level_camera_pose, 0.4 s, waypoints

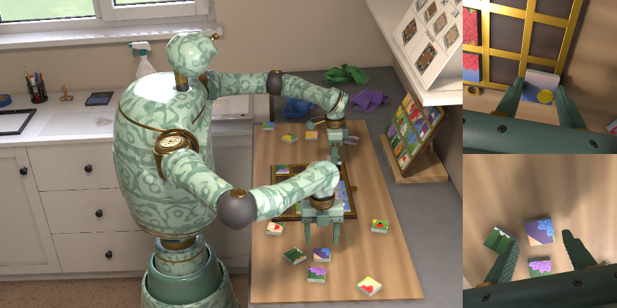R 168 1033 1290, -1 100 0, 100 0 -7, 64. L 267 1032 1730, -1 100 -1, 8 1 100, 46. Base. Camera 1099, -4 50 87, 100 8 0
R542758572499600500600500493064 L567758682499600499508501600046 B500500500

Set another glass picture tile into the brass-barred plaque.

R542758571500600499600500492064 L568758682499600499505501600044
